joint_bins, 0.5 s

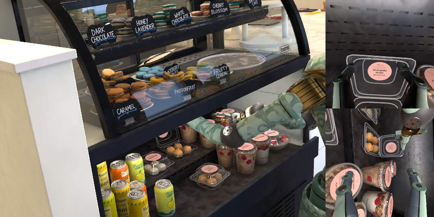R joints 44 0 -60 104 -16 -68 55, 464 135 716, 84 37 -40, 43 0 90, 83, tips 0 -50 97, 0 50 96. L joints 62 31 -37 63 -154 23 -68, 688 240 730, 96 -8 -28, -8 -100 1, 56, tips 0 33 97, 0 -33 97. Torso joints 158. Camera -503 1288 1342, 71 -62 -33, -68 -72 -10

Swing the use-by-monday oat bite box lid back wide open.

128 128 128 128 128 128 128 255 128 128 128 128 128 128 147 113 112 79 144 93 113 171 128 128 128 128 128 128 128
